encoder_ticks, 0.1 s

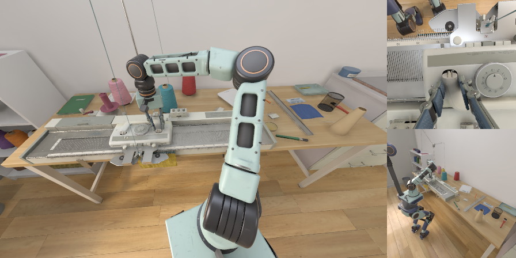R joints 42 53 89 101 -54 83 61, 482 104 75, -1 -1 -100, 9 100 -1, 30. Torso joints 249. Base. Camera -7 105 526, 64 -25 -72, -36 -93 0
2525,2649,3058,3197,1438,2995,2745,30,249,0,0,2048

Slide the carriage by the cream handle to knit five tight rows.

2386,2664,3011,3103,1426,3006,2772,15,249,0,0,2048
